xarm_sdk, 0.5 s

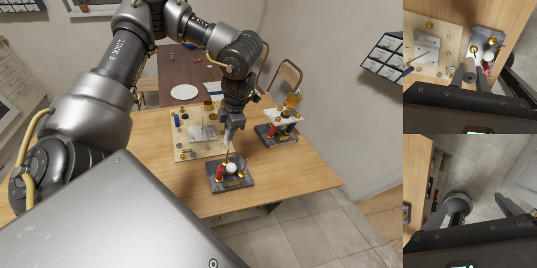R 528 -352 265, 0 0 -100, 0 -100 0, 110. L 467 227 214, 0 0 -100, -61 -79 -1, 25. Base. Head 41 48. Camera 110 51 638, 51 44 -74, 65 -76 0
right.set_servo_cartesian([527.7, -352.4, 265.0, -180.0, 0.0, 0.0])
right.set_gripper_position(850)
left.set_servo_cartesian([467.2, 226.7, 213.8, -179.7, 0.0, -37.5])
left.set_gripper_position(196)
base.move(0.0, 0.0, 0.0)
head.move(40.7, 47.8)

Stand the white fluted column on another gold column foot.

right.set_servo_cartesian([527.4, -352.0, 264.8, -180.0, 0.0, 0.0])
left.set_servo_cartesian([462.1, 210.7, 213.5, -180.1, 0.0, -37.4])
left.set_gripper_position(151)
